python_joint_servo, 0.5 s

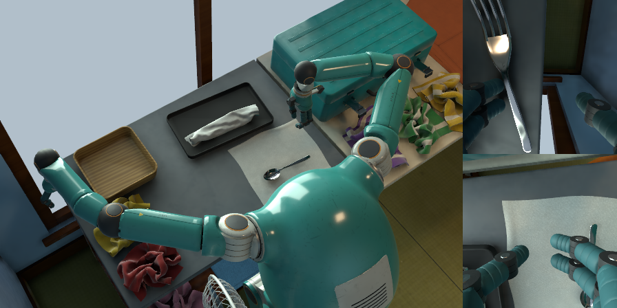R joints 105 83 -60 128 104 -94 -108, 405 -216 882, -3 0 -100, -100 2 3, 22, tips 0 -20 146, 12 19 147, -12 19 147. L joints 99 80 -77 47 -79 83 81, 586 570 798, 1 1 -100, -3 100 1, 73, tips 0 46 146, 12 -44 147, -12 -44 147. Torso joints 351. Base. Camera -403 595 2466, 43 -29 -85, -53 -85 2
right.servo_j([1.837, 1.443, -1.047, 2.233, 1.809, -1.632, -1.879])
right.gripper.move(0.022)
right.move_thumb(0.000, -0.020, 0.146)
right.move_index(0.012, 0.019, 0.147)
right.move_middle(-0.012, 0.019, 0.147)
left.servo_j([1.735, 1.395, -1.351, 0.820, -1.374, 1.446, 1.421])
left.gripper.move(0.073)
left.move_thumb(0.000, 0.046, 0.146)
left.move_index(0.012, -0.044, 0.147)
left.move_middle(-0.012, -0.044, 0.147)
torso.move(0.351)
base.move(0.000, 0.000, 0.000)

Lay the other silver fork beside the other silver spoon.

right.servo_j([1.838, 1.443, -1.047, 2.233, 1.810, -1.633, -1.878])
left.servo_j([1.764, 1.423, -1.417, 0.871, -1.326, 1.421, 1.441])
left.gripper.move(0.078)
left.move_thumb(0.000, 0.048, 0.146)
left.move_index(0.012, -0.047, 0.146)
left.move_middle(-0.012, -0.047, 0.147)
